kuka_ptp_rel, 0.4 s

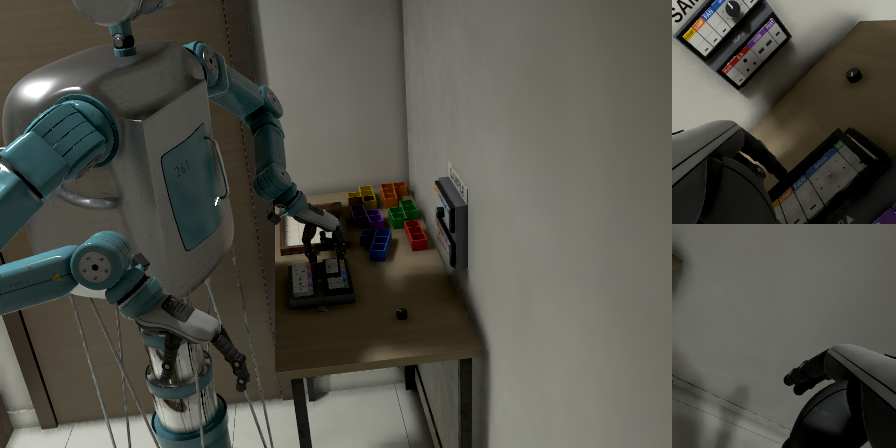R joints -47 46 40 144 47 -66 20, 276 -391 236, 0 0 -100, 100 0 0, 96, tips 15 -12 123, 21 106 124, 4 106 125. L joints 18 60 -74 129 -8 -77 98, 291 261 78, 0 1 -100, -96 -28 0, 35, tips 15 -13 124, 15 -81 125, 6 -44 63. Torso joints 418. Base. Camera 683 -1116 841, -23 87 -43, 97 21 -8

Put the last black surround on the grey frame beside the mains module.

R: PTP_REL {A1 0.03, A2 0.02, A3 -0.09, A4 -0.01, A5 -0.07, A6 0.00, A7 0.04}
L: PTP_REL {A1 -5.10, A2 -4.66, A3 -5.65, A4 0.77, A5 -10.11, A6 -6.36, A7 5.01}
L: GRIP(19.4)
